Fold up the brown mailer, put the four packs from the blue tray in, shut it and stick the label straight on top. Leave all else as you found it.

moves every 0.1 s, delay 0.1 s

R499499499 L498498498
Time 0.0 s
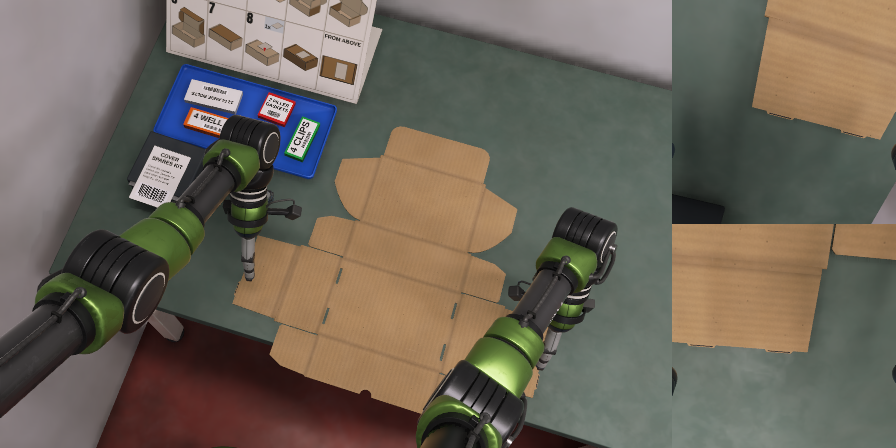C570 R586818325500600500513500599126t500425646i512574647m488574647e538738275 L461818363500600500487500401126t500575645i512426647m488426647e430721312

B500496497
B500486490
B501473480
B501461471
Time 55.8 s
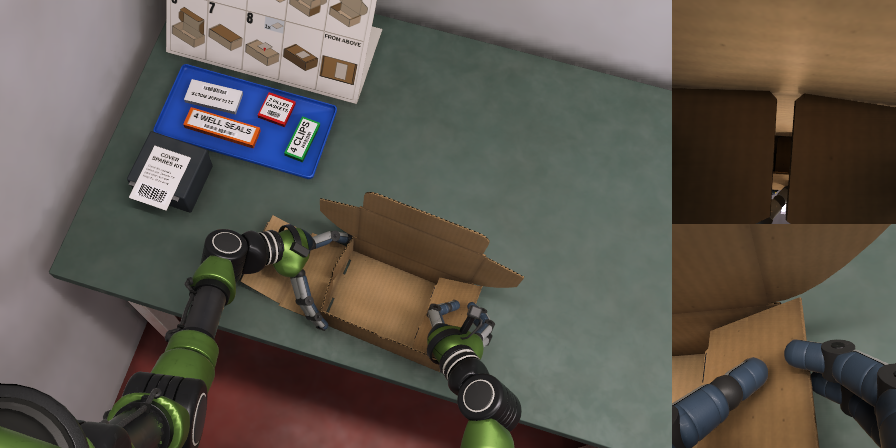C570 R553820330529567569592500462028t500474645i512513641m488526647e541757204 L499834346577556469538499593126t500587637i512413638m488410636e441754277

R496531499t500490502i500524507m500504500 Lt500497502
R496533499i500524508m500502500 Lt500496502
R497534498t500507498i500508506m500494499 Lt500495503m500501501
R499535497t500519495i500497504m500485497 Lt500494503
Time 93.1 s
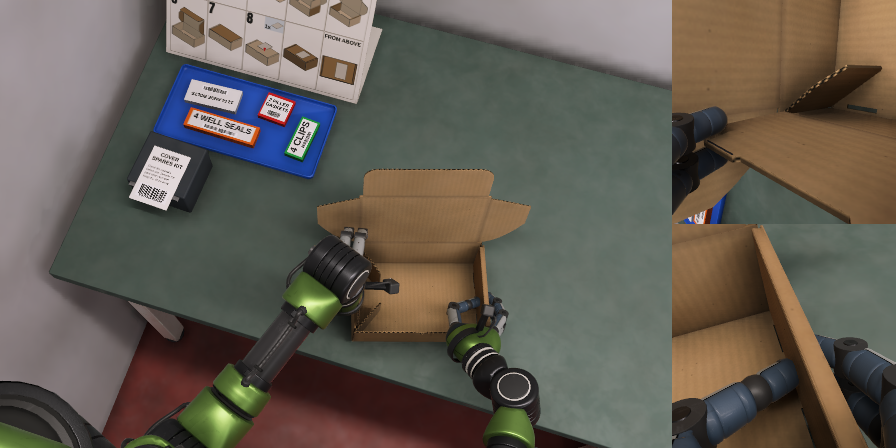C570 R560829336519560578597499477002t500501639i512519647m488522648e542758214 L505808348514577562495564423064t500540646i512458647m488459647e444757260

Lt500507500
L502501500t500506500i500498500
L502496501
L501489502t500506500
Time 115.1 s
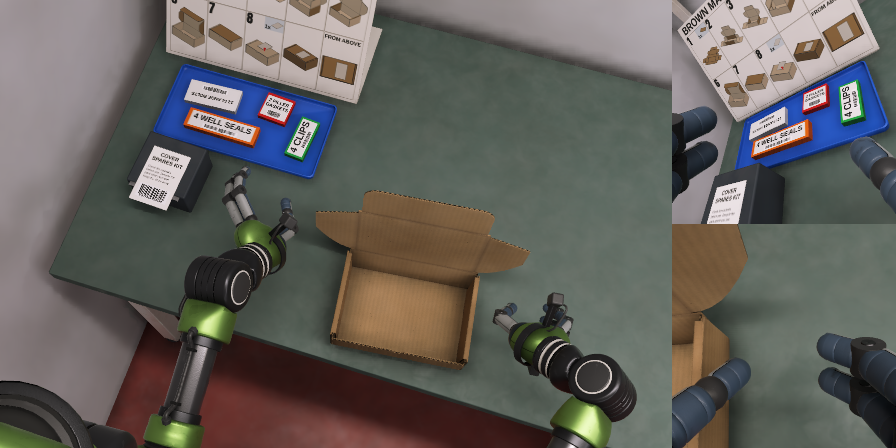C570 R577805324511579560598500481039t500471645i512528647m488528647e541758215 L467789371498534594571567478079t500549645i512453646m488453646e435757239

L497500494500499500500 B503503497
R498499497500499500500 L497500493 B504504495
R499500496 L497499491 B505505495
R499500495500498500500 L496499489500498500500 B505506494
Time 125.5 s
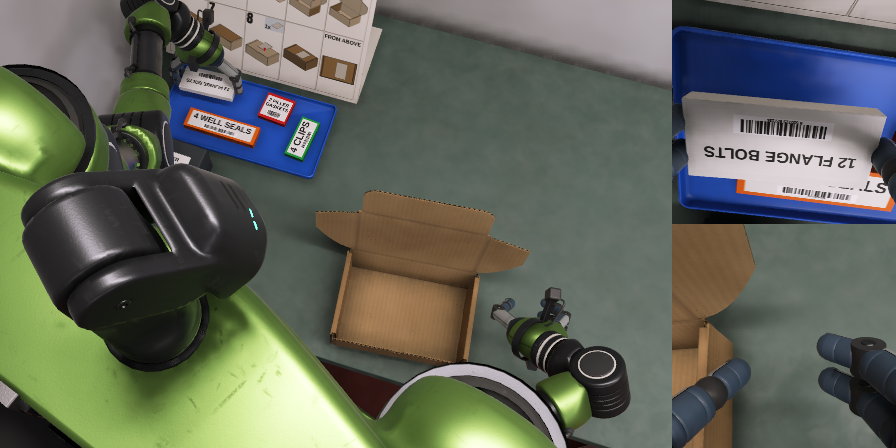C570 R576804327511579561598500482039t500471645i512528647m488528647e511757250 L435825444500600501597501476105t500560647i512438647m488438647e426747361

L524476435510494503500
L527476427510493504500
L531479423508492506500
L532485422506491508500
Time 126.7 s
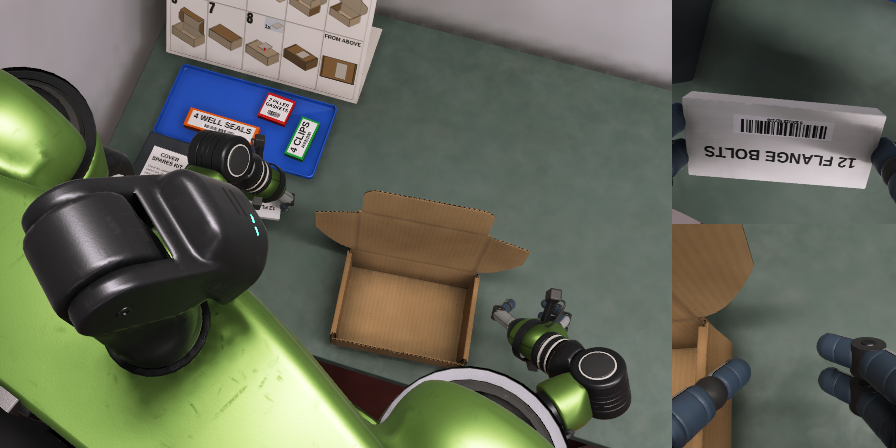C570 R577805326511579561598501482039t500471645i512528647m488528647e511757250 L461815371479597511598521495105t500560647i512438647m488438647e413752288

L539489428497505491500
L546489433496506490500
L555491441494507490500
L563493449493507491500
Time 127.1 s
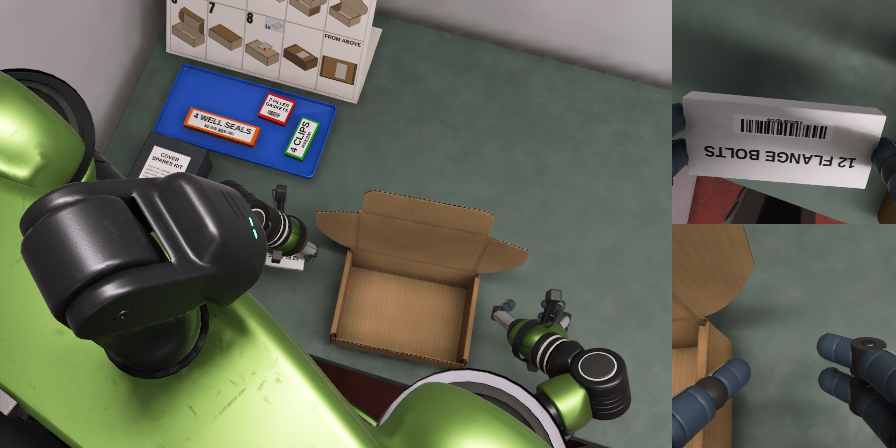C570 R577804326511579561598501482039t500471645i512528647m488528647e511757250 L475812348488599510599513489105t500560647i512438647m488438647e396748293

L572496459493507492500
L577499466494506494500
L582501474495504495500
L584502480
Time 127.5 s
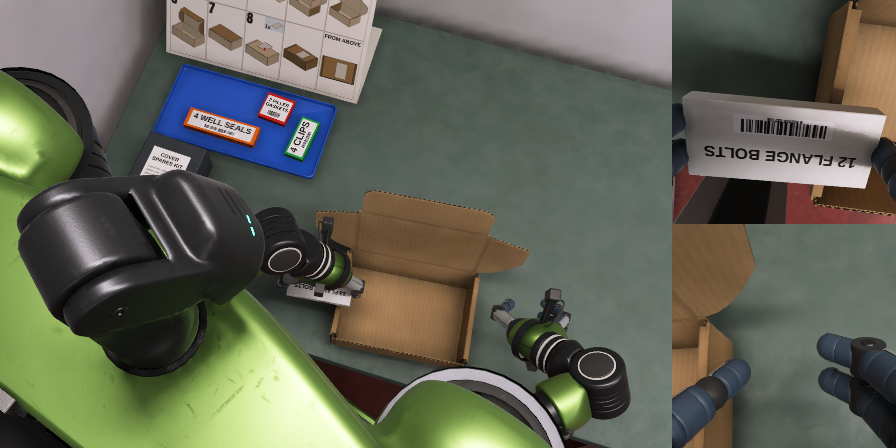C570 R576804326511579561598500482039t500471645i512528647m488528647e511757250 L497811335497600504598504481105t500560647i512438647m488438647e403754309

L585502485497501497500
L577503488497500498500
L553506493
L527513496
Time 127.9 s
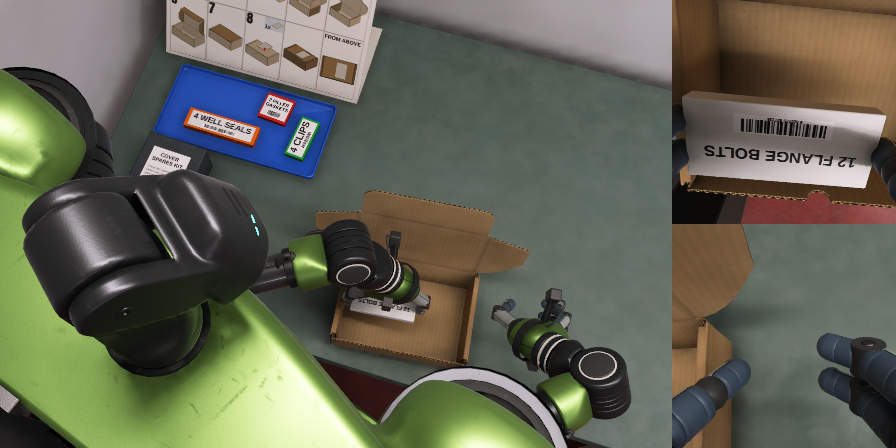C570 R577805326511579561598501482039t500471645i512528647m488528647e511757250 L524812330499600501598501480105t500560647i512438647m488438647e425758316

L508529499
L500543500
L499553500
L499552500
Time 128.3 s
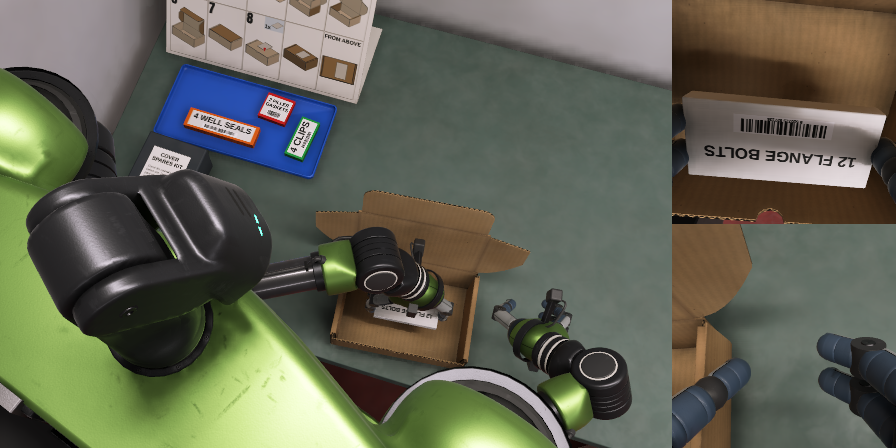C570 R577804326511579561598501482039t500471645i512528647m488528647e511757250 L528822330499600500598501480105t500560647i512438647m488438647e428758317

L499542500
L499529500
L499517500
L499509500
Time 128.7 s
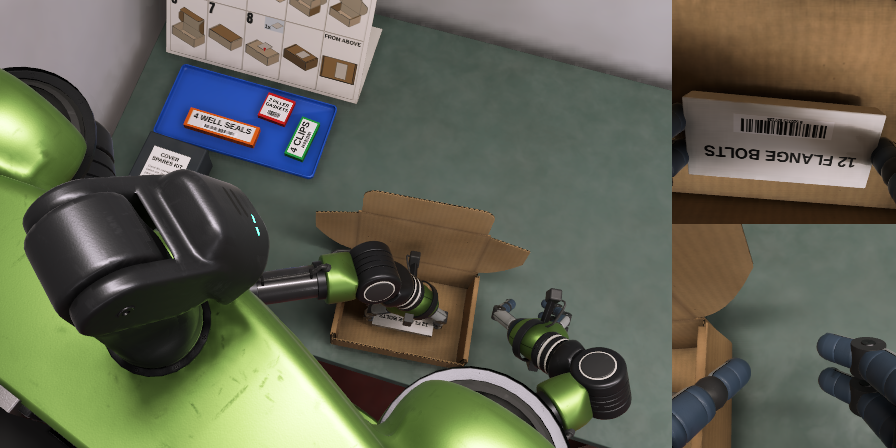C570 R577805326511579561598501482039t500471645i512528647m488528647e511757250 L528836330499600500598501480105t500560647i512438647m488438647e430758317

hold
hold
hold
hold
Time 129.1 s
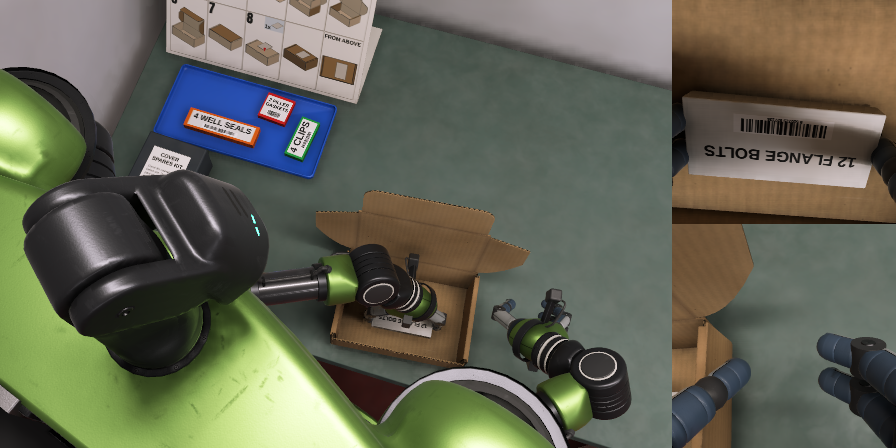C570 R577805326511579561598501482039t500471645i512528647m488528647e511757250 L528838330500600500598500480105t500560647i512438647m488438647e430758318

L499499499
Lt500493501i500506501m500507501
Lt500498500i500501500m500502500
Lt500501500i500499500m500499500
Lt500502500i500498500m500497500
Lt500503500i500496500m500496500
Lt500504500i500496500m500496500
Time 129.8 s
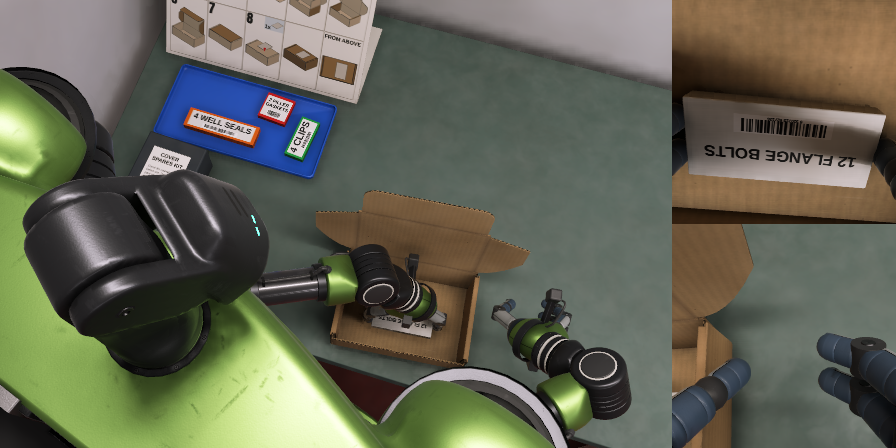C570 R577805326511579561598501482039t500471645i512528647m488528647e511757250 L528838330500600500598500480110t500562646i512435647m488435647e430758318

Lt500505500i500498500m500498500
Lt500505500i500499500m500499500
Li500499500m500499500
hold
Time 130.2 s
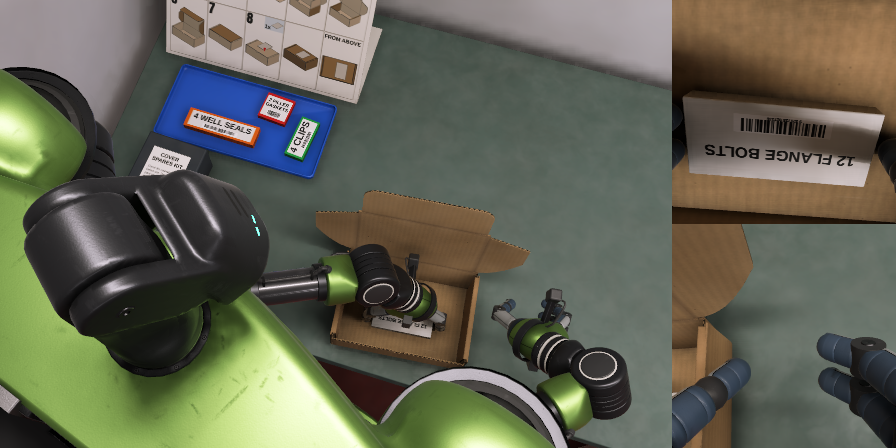C570 R577805326511579561598501482039t500471645i512528647m488528647e511757250 L528838330500600500598500480121t500569646i512431647m488431647e430758318

hold
Lt500501500
L499498500
L499493500
L499483500i500499500
L499466499
L499452499t500501500m500499500
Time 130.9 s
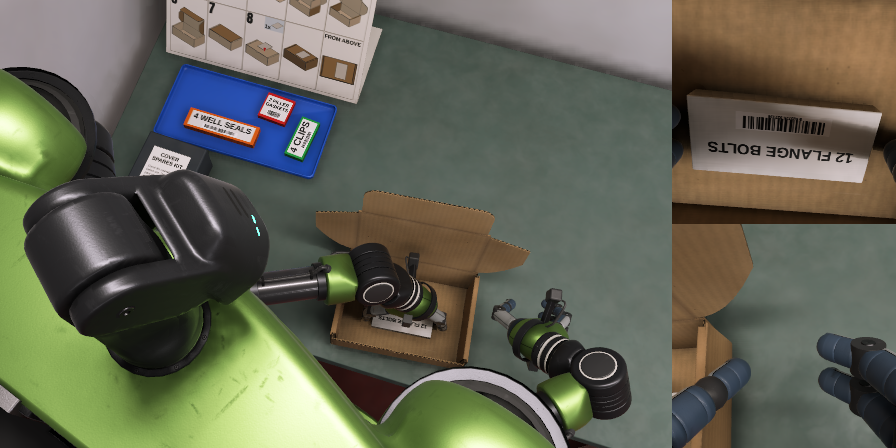C570 R577805326511579561598501482039t500471645i512528647m488528647e511757250 L528833330500600500598500480123t500570646i512430647m488431647e429758317

L499443499
L499443499
L499453499
L492466500500499500500
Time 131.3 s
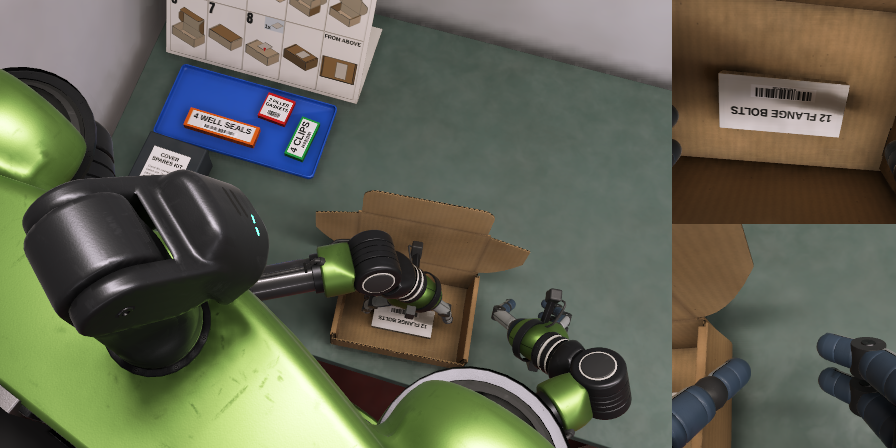C570 R577805326511579561598501482039t500471645i512528647m488528647e511757250 L528817330500600500598500480124t500571646i512430647m488430647e426758317

L468482503498494500500t500496501i500503501m500504501
L443492506497489500500t500496500i500504500m500504500
L424499510496485501500
L418500514497482501500i500501500m500501500
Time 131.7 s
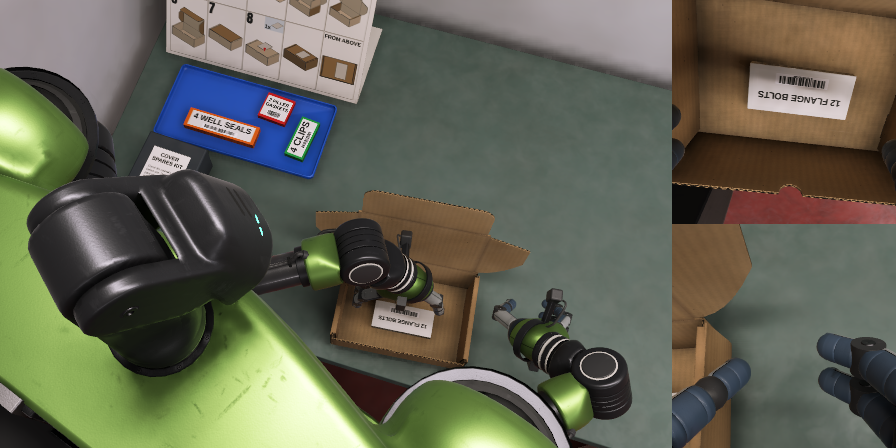C570 R577805326511579561598501482039t500471645i512528647m488528647e511757250 L518811331500600498599500487117t500568646i512433647m488434647e413756313

L418501518499480502500t500501499i500499499
L420501523501479503500t500497500i500504500m500504500
L423501529503476504500t500496500i500504500
L428501536505474505500t500496500i500504500
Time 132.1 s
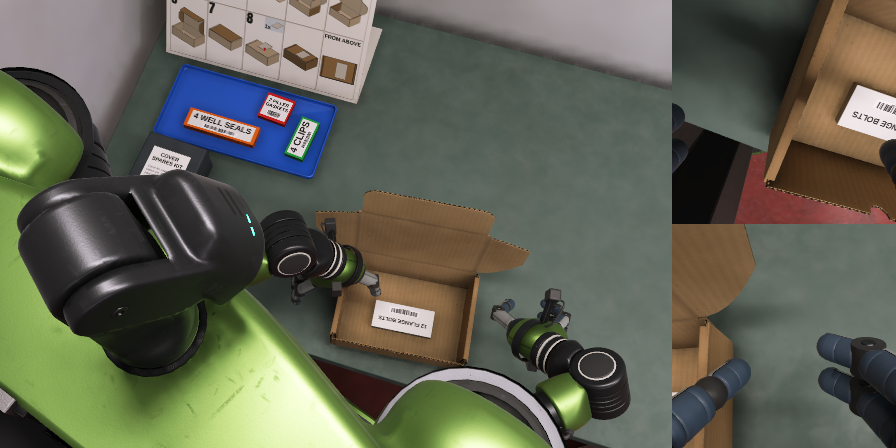C570 R576804326511579561598501482039t500471645i512528647m488528647e511757250 L491811337499600496599501510113t500566646i512436647m488436647e394749299

L434501545506471505500t500496500i500504500m500503500
L442502554506469505500t500496500i500504500m500504500
L451504564506469505500t500496500i500504500
L461505572506471505500t500496500i500504500m500504500
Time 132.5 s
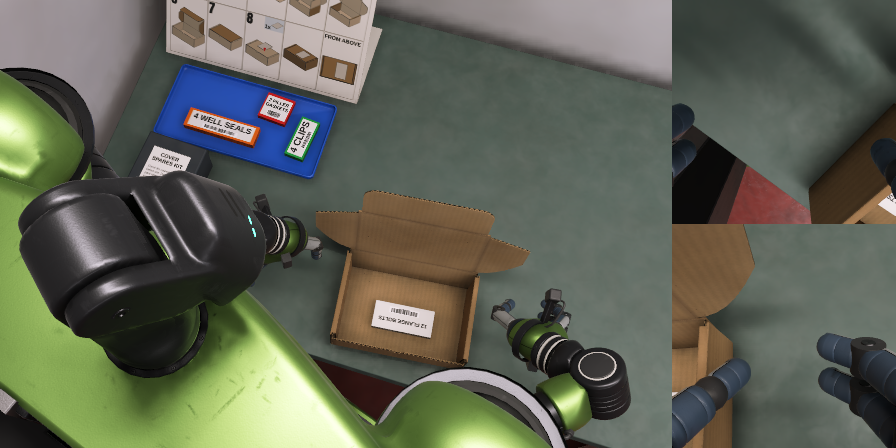C570 R576804326511579561598501482039t500471645i512528647m488528647e511757250 L469811352495600500591504542103t500561646i512440647m488440647e399745282

L473506578505474505500t500496500i500504500m500504500
L481506582505477504500t500498500i500502500m500502500
L485504584505479502500t500501500m500500499
L485502584506480500500t500496500i500504500m500504500
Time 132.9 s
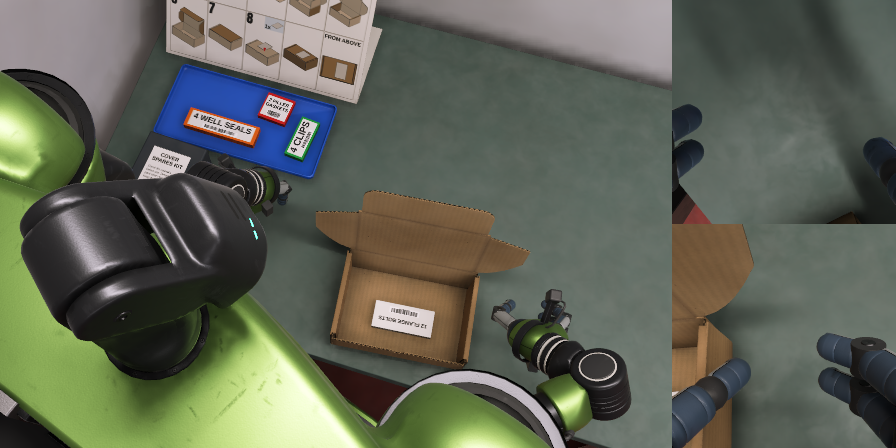C570 R577804326511579561598501482039t500471645i512528647m488528647e511757250 L460813376491600502574505567096t500557646i512444647m488444647e417752288

L481500583507479497500
L476499581508478494500i500504500m500505500
L470500579507478493500t500496500i500504500m500505500
L465504576504477493500t500496500i500505500m500505500
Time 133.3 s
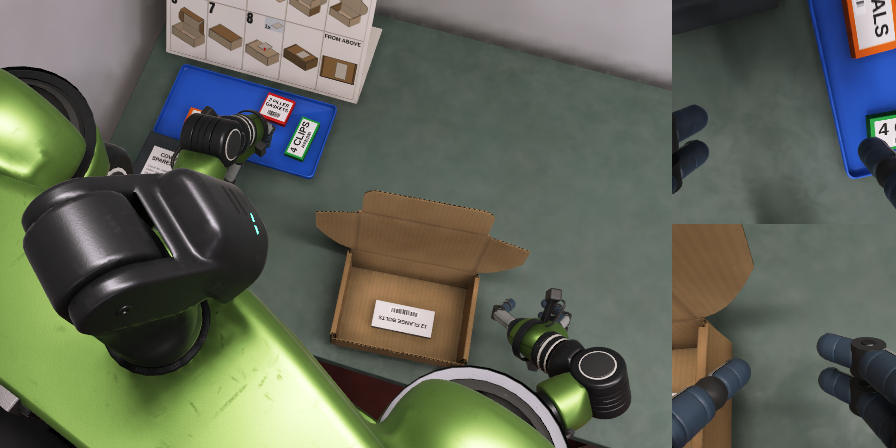C570 R577805326511579561598501482039t500471645i512528647m488528647e511757250 L454814403494600507556498583089t500554646i512448647m488448647e427757303

L460514572497477494500t500496500m500505500
L461519562492479496500t500496500i500504500
L472516542492486498500t500499500i500501500m500501500
L485508522m500501500
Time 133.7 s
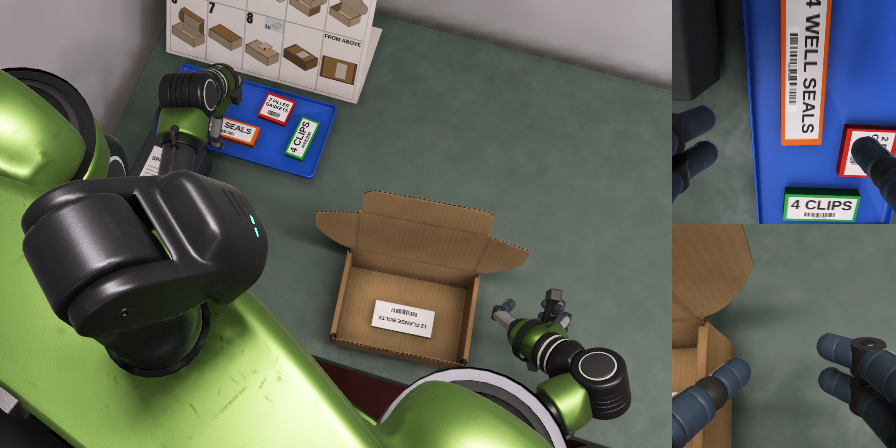C570 R577805326511579561598501482039t500471645i512528647m488528647e511757250 L442818425500600502534498594079t500549646i512453647m488453647e430758323

Lt500498500i500502500m500503500
Lt500492500i500506500m500507500
Lt500500499i500501500m500501500
Lt500501500m500498500
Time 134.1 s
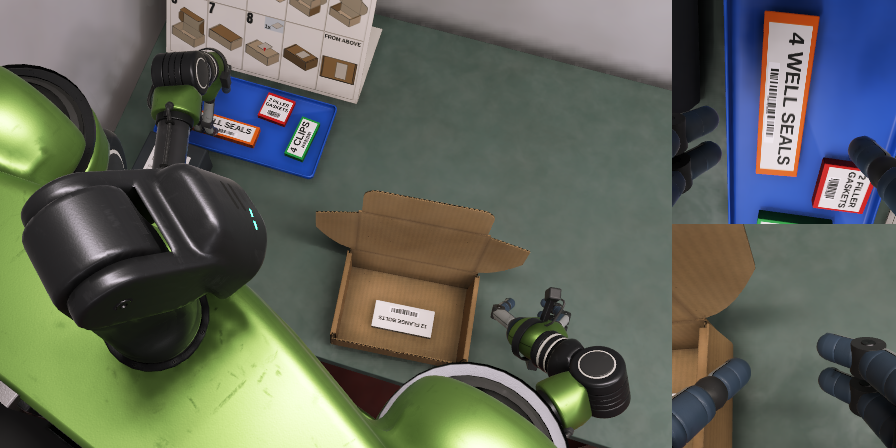C570 R577804326511579561598501482039t500471645i512528647m488528647e511757250 L439820428500600500531501595071t500545646i512456647m488457647e430758326

hold
hold
L499500501
hold
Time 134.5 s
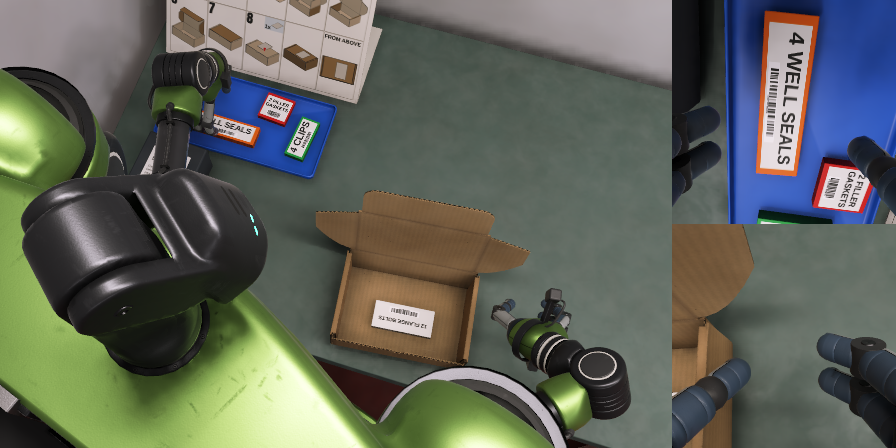C570 R577805326511579561598501482039t500471645i512528647m488528647e511757250 L440820429499600500531500595076t500548646i512454647m488454647e430758326

hold
hold
L500518498501500499500t500496500i500505500m500505500
L499536497t500492500
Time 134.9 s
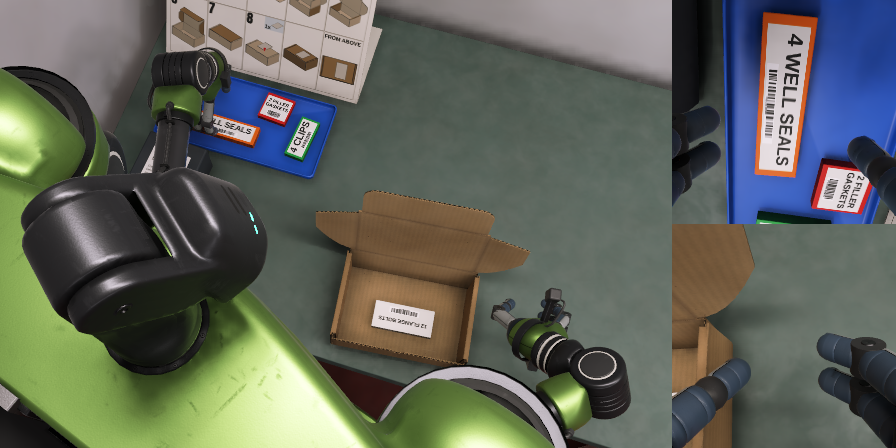C570 R577804326511579561598501482039t500471645i512528647m488528647e511757250 L439820429499600500531500595076t500548646i512454647m488454647e430758326

L499547496t500490500i500505500m500505500
L499543498t500495500i500505500m500505500
L500532499t500496500i500505500m500505500
L500520498i500501500m500501500
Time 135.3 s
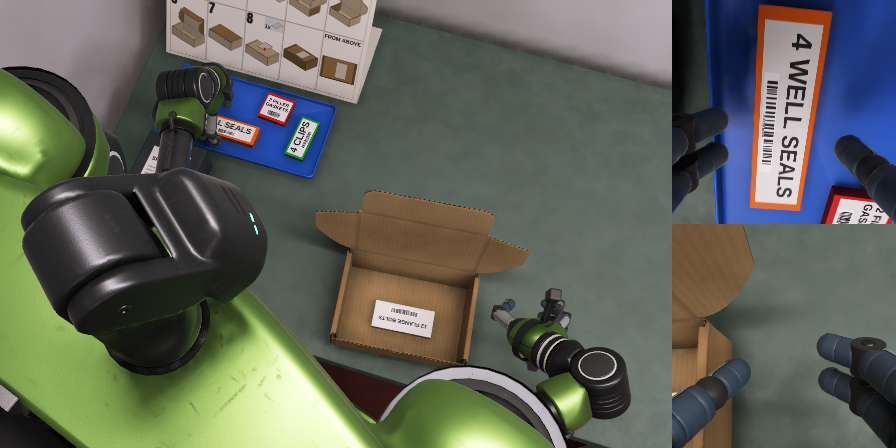C570 R577805326511579561598501482039t500471645i512528647m488528647e511757250 L439834428500600500531500595061t500539646i512460647m488460647e430757328

L500510498t500493499i500504500m500504500
Lt500497500i500502500m500502500
Lt500501500
Lt500501500i500504500m500503500
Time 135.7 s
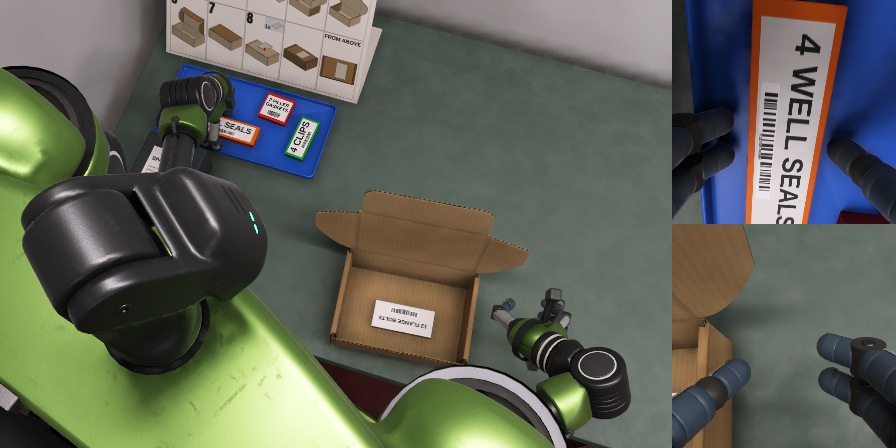C570 R577804326511579561598501482039t500471645i512528647m488528647e511757250 L439837428500600500531500595054t500534646i512463647m488463647e430757328

Lt500497500i500502500m500502500
Lt500492498i500505499m500505499
Lt500488498i500508499m500508499
Lt500487497i500511499m500511499
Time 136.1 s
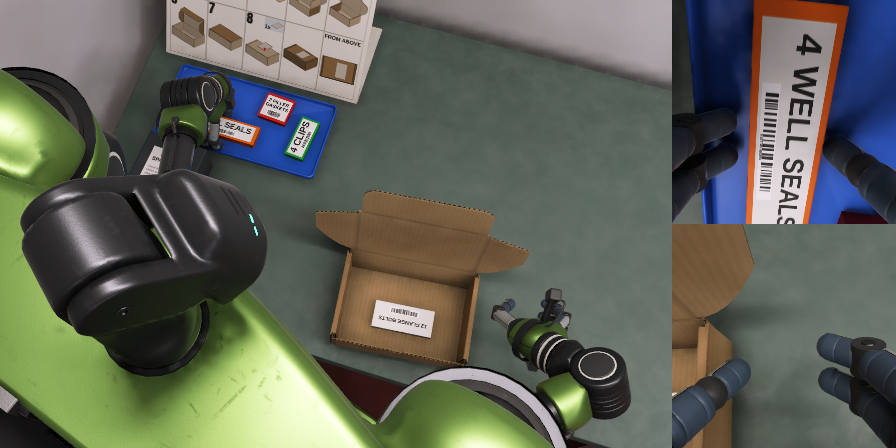C570 R577805326511579561598501482039t500471645i512528647m488528647e511757250 L439838428500600500531500595044t500529644i512467646m488468646e430757328

Lt500488498i500510499m500510499
Lt500490498i500509499m500510499
Lt500490498i500509499
Lt500489497i500510498m500511498
hold
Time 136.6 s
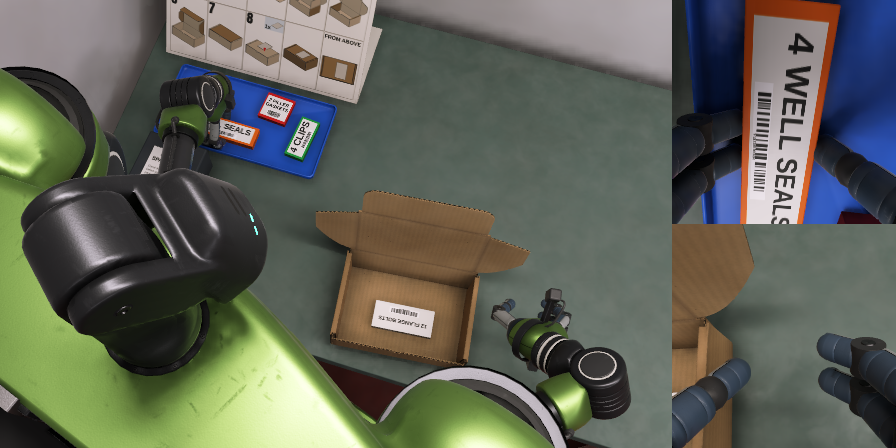C570 R577805326511579561598501482039t500471645i512528647m488528647e511757250 L439838428500600500531500595037t500524644i512470646m488470646e430757328

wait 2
L500499500
L500493500
L500484500
L499469499
L499460498
L499466498
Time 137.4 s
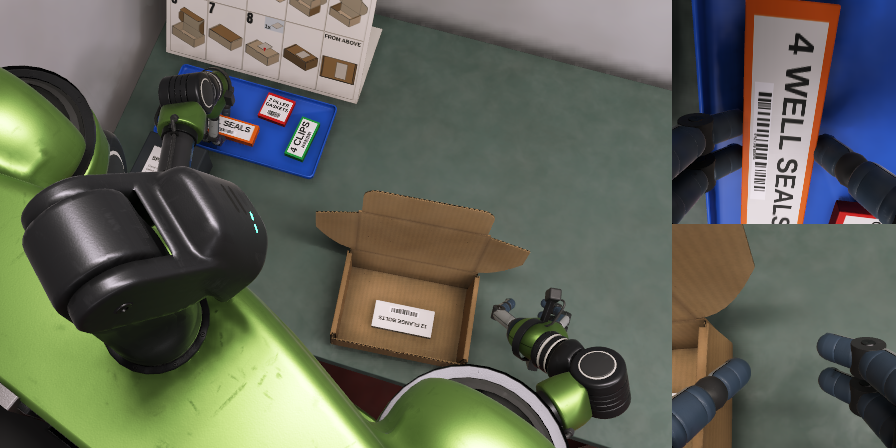C570 R577805326511579561598501482039t500471645i512528647m488528647e511757250 L439832428500600501531499595037t500525644i512471646m488471646e430758326

hold
hold
hold
L500499500
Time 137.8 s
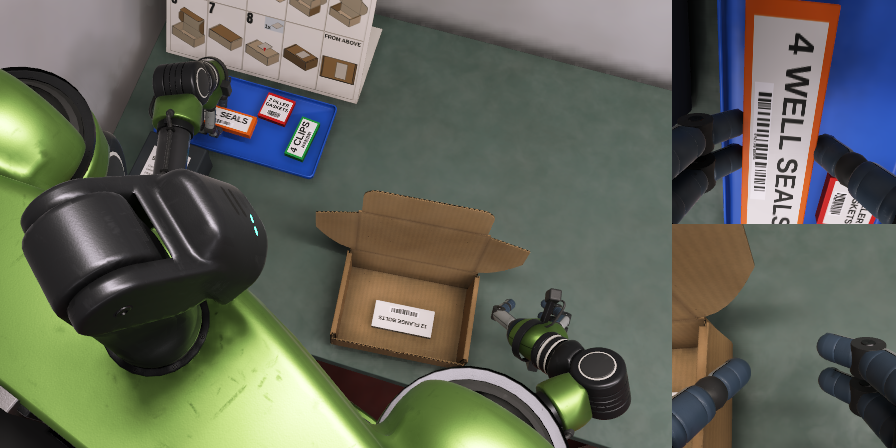C570 R577804326511579561598501482039t500471645i512528647m488528647e511757250 L439825428500600501531499595037t500525644i512471646m488471646e430758325

hold
hold
hold
L500498498
hold
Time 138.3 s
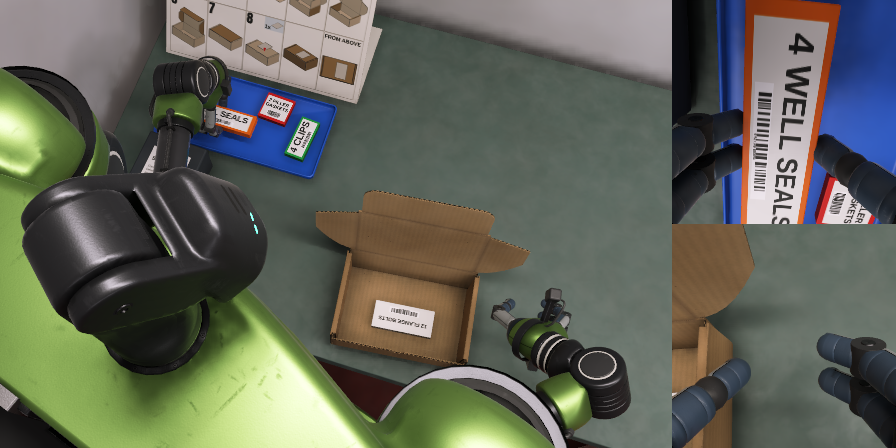C570 R577804326511579561598501482039t500471645i512528647m488528647e511757250 L439825428500600501531499595037t500525644i512471646m488471646e430758325

hold
hold
L508489491504517509500
L516479482507534519500
L522473472511547526500
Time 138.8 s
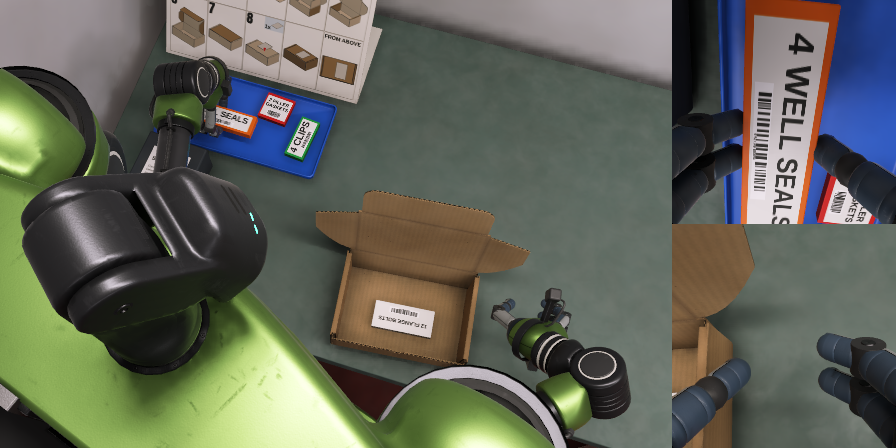C570 R577805326511579561598501482039t500471645i512528647m488528647e511757250 L440824427496600503539499592037t500525644i512471646m488471646e430758322

L523475465512552529500
L521481458512553530500
L519485454512553530500
L517489451511553529500
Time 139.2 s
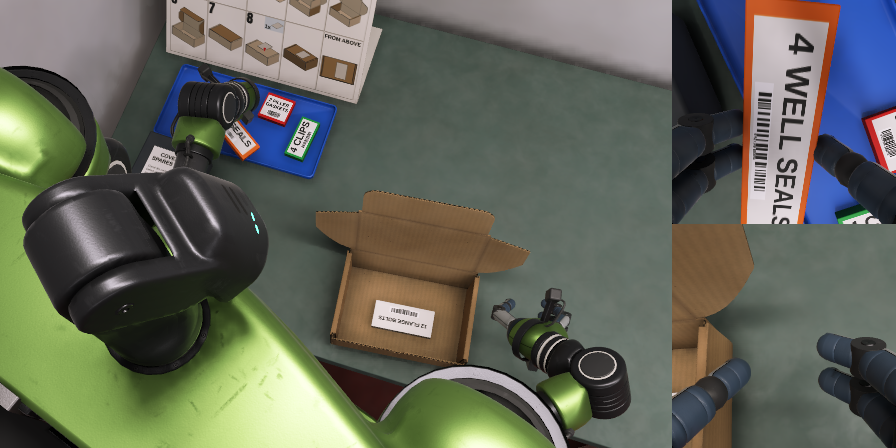C570 R577805326511579561598501482039t500471645i512528647m488528647e511757250 L447816416471592526582511556037t500525644i512471646m488471646e427757306

L516492449512553529500
L515493448512554528500
L514494447513554528500
L513494447513554527500
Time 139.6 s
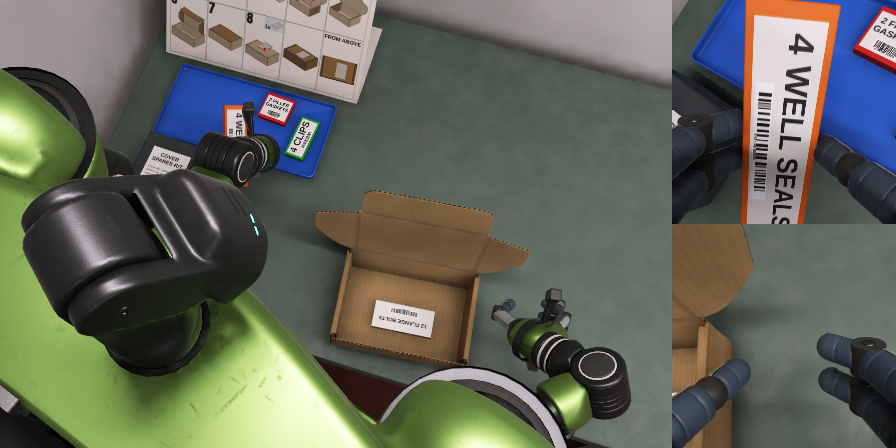C570 R577805326511579561598501482039t500471645i512528647m488528647e511757250 L453813400467575557593537504037t500525644i512471646m488471646e415752289

L513494447513555527500
L513495447513555526500
L512495448513555526500
L512495449513555525500
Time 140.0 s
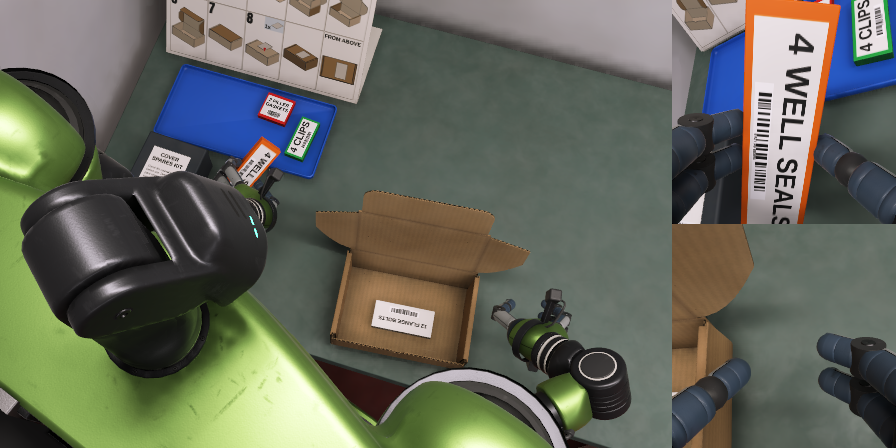C570 R577804326511579561598501482039t500471645i512528647m488528647e511757250 L458810384491558581564566461037t500525644i512471646m488471646e398744279

L513495451513555525500
L515495452513555525500
L517495454513556525500
L519495455513556524500
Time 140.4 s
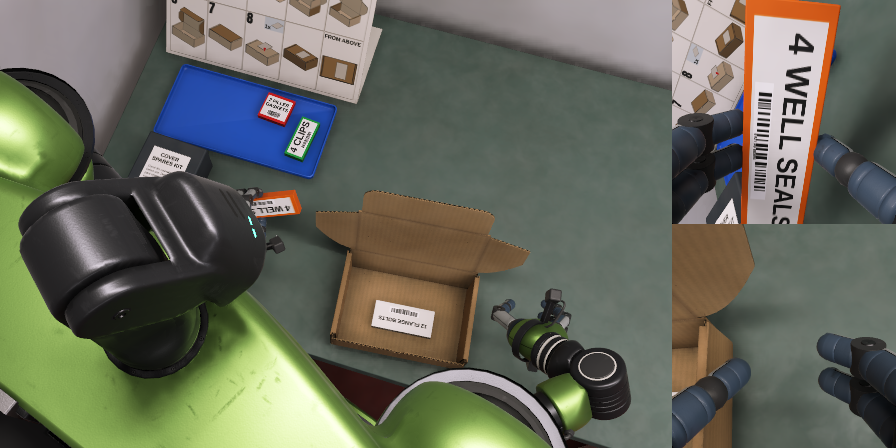C570 R577804326511579561598501482039t500471645i512528647m488528647e511757250 L464809367528548583511584447037t500525644i512471646m488471646e382736281

L521495457513556523500
L524496459513556523500
L526496461514556523500
L529496463514556523500
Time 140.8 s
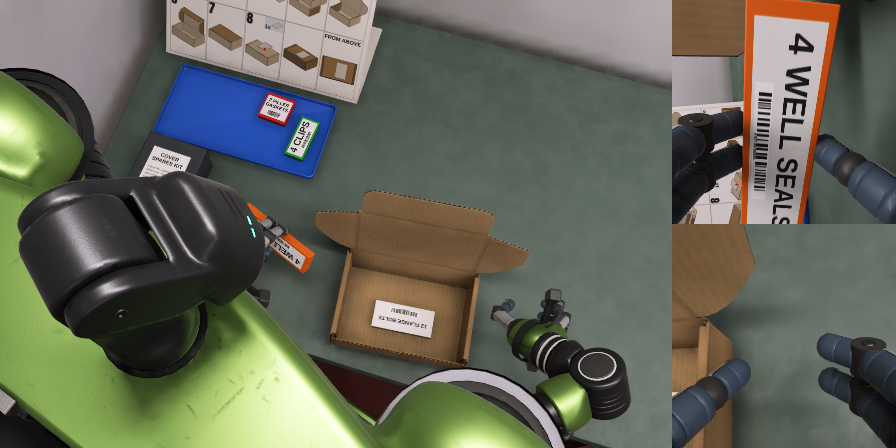C570 R576804326511579561598501482039t500471645i512528647m488528647e511757250 L473807351565551556454585476037t500525644i512471646m488471646e372733290

L532497466515556523500
L535497470516556523500
L538498473517555523500
L540498477518555524500
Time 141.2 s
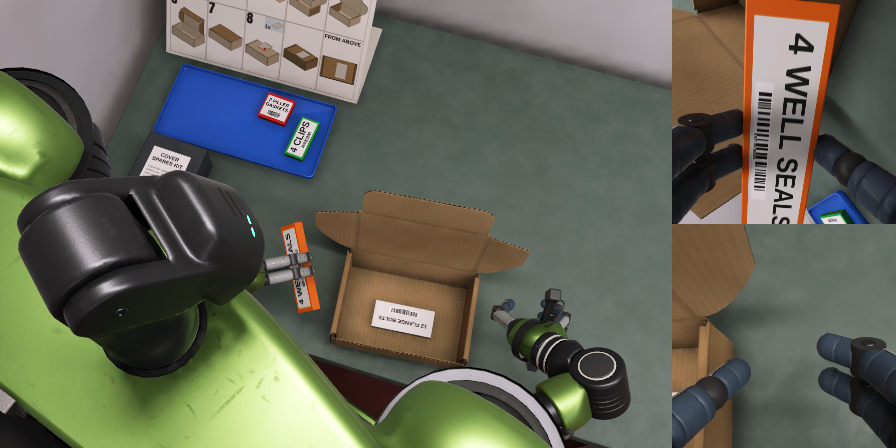C570 R576804326511579561598500482039t500471645i512528647m488528647e511757250 L483806341575562524434572520037t500525644i512471646m488471646e374738302

L543498480518554524500
L545499484519554524500
L547500487519554525500
L548501490520554525500
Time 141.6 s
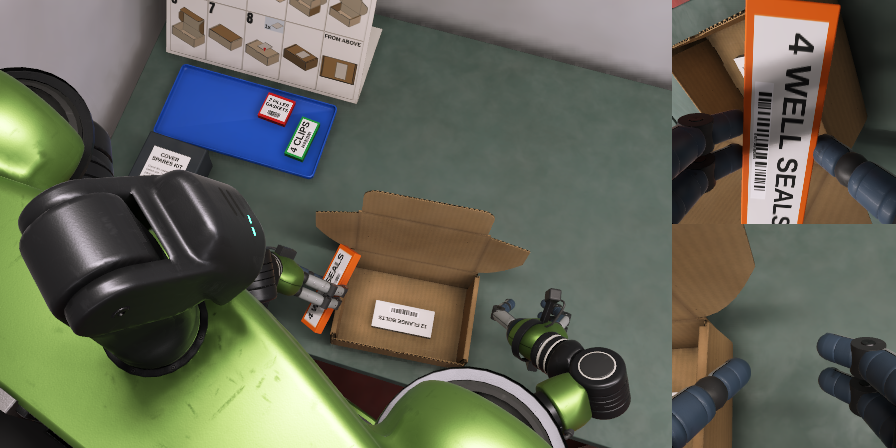C570 R577804326511579561598500482039t500471645i512528647m488528647e511757250 L497807335561579495447545572037t500525644i512471646m488471646e390749312

L550501492520553525500
L552503492521553525500
L554505493521553524500
L554508493521554524500
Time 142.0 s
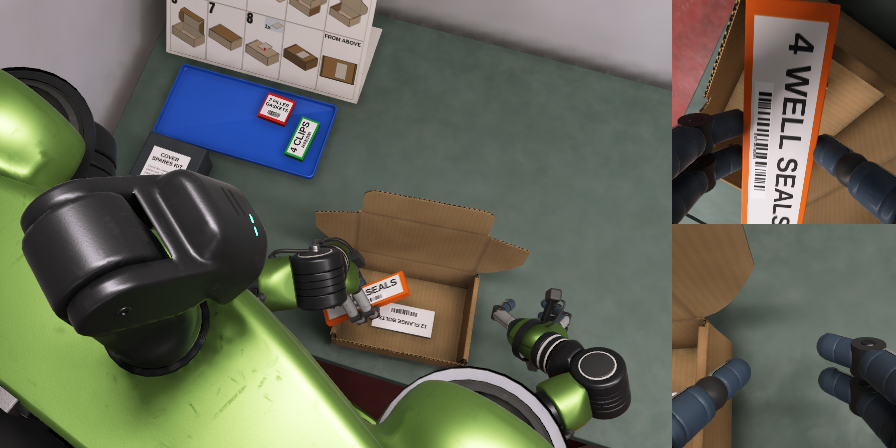C570 R577805326511579561598501482039t500471645i512528647m488528647e511757250 L513808332529595487492516598037t500525644i512471646m488471646e415757317

L551511493520551523500
L536512495515537516500
L519515497
L505525499
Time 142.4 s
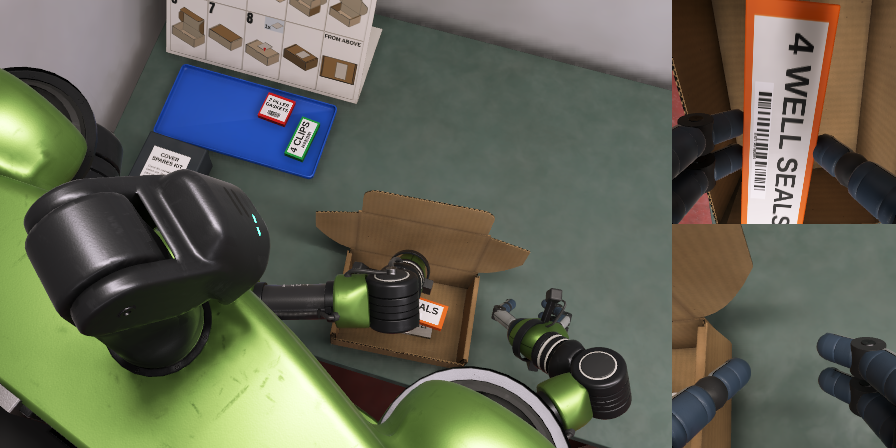C570 R577805326511579561598501482039t500471645i512528647m488528647e511757250 L528812330501600499541501591037t500525644i512471646m488471646e434758317

L499533499
L498528500
hold
hold
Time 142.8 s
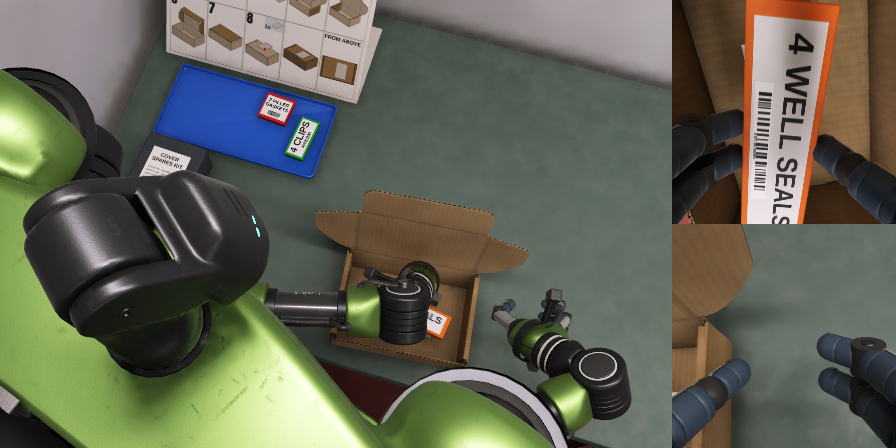C570 R577804326511579561598501482039t500471645i512528647m488528647e511757250 L529821330500600500544500590037t500525644i512471646m488471646e435758317

hold
hold
hold
hold
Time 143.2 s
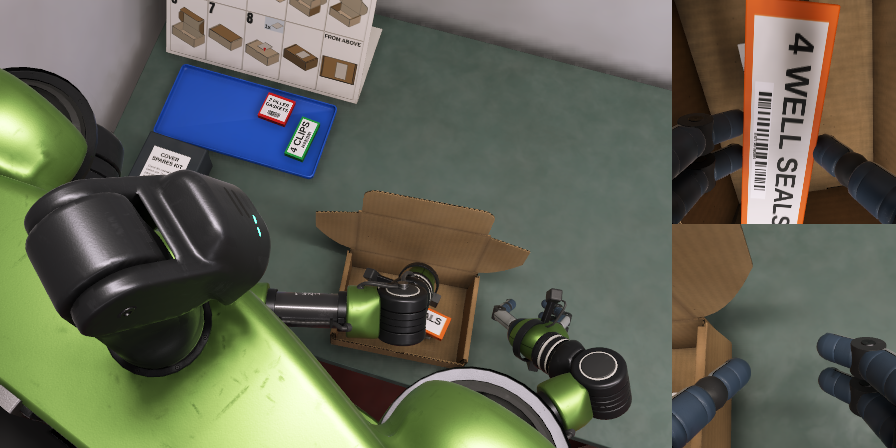C570 R577805326511579561598501482039t500471645i512528647m488528647e511757250 L529822330500600500544500590037t500525644i512471646m488471646e435758317

hold
L498500500
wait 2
L498514499
L498528499
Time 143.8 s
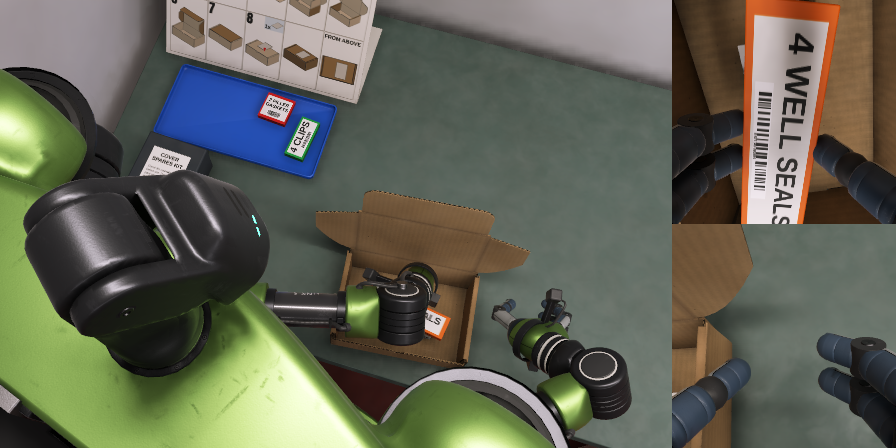C570 R577805326511579561598501482039t500471645i512528647m488528647e511757250 L529823331501600500544500590037t500525644i512471646m488471646e435758317

L498534499
L499528500
L499517500
L499510500t500492498i500507499m500508498
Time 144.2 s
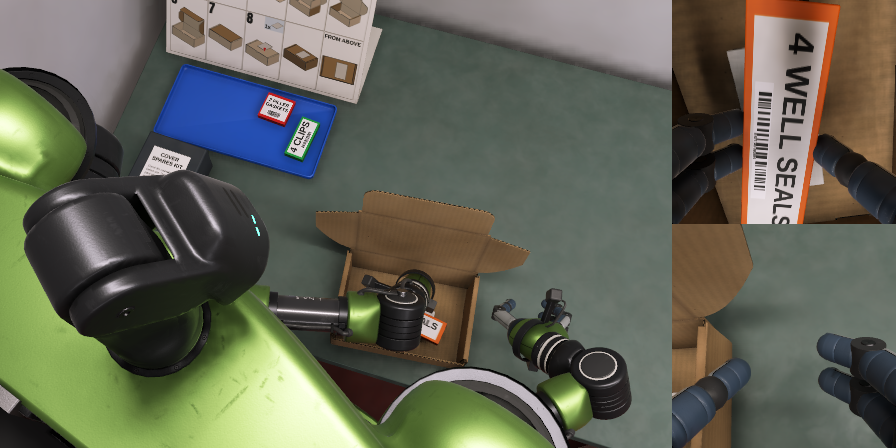C570 R577805326511579561598501482039t500471645i512528647m488528647e511757250 L528833331500600500544500590037t500525644i512471646m488471646e436758317

Lt500497500i500502500m500503500
Lt500501500i500499500m500499500
Lt500502500i500498500m500498500
Lt500503500i500497500m500497500
